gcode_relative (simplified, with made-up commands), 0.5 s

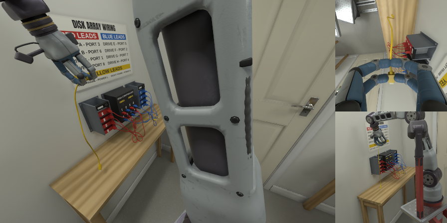R 768 83 1291, 11 -33 -94, 95 32 0, 0, tips 18 -7 130, 18 5 130, -18 13 130, -18 -13 130. Base. Camera 277 132 1414, 65 -56 -51, -65 -76 0

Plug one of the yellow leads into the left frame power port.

G4 P0
